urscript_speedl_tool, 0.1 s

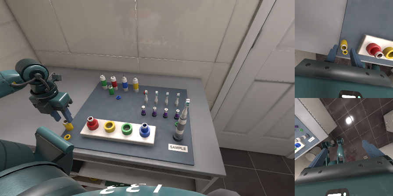R 413 144 107, 0 100 0, 88 0 -48, 110. L -323 409 334, 0 100 0, 99 0 -15, 40. Base. Head 29 42. Camera 485, 0 67 74, 100 0 0

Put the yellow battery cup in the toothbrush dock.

speedl(in_tool([0.000, 0.000, 0.000, 0.00, 0.00, 0.00]), a=5) # right
rq_move(0) # right
speedl(in_tool([0.007, 0.000, 0.079, 0.00, 0.00, 0.00]), a=5) # left
rq_move(163) # left
set_base([0.000, 0.000, 0.00])
set_head([0.00, 0.00])
